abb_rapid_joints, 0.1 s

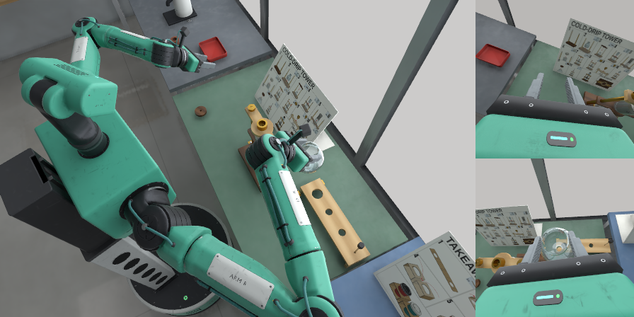R joints 113 71 -98 139 58 -80 -103, 522 -303 425, 75 -7 -66, -10 -100 0, 55. L joints 77 66 -74 138 41 -78 -108, 546 263 350, 77 -2 -64, -2 -100 1, 46. Torso joints 641. Base. Camera 122 -582 1215, 25 43 -87, 78 -61 -8
T_ROB_R: MoveAbsJ [113.4,71.1,-98.4,139.3,58.0,-80.1,-103.3], vmax, fine, tool0;
T_ROB_R: g_MoveTo 55.3;
T_ROB_L: MoveAbsJ [76.5,66.5,-74.5,138.2,41.4,-78.4,-107.7], vmax, fine, tool0;
T_ROB_L: g_MoveTo 45.8;
Set_torso [641.5];
Set_base [0.0,0.0,0.0];

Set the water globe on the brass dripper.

T_ROB_R: MoveAbsJ [116.8,63.9,-97.3,139.6,62.5,-82.2,-99.6], vmax, fine, tool0;
T_ROB_R: g_MoveTo 45.2;
T_ROB_L: MoveAbsJ [76.7,66.5,-74.3,138.2,41.7,-78.4,-107.8], vmax, fine, tool0;
Set_torso [639.9];
Set_base [0.1,-0.1,0.0];
